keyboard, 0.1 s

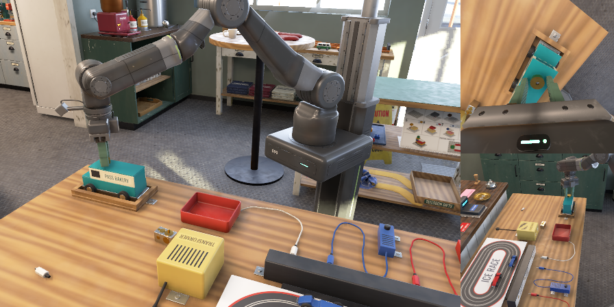R -331 439 875, 0 100 0, -26 0 97, 36. Base. Camera 547, 1 43 90, 100 -2 0

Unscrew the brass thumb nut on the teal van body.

> f1 e12
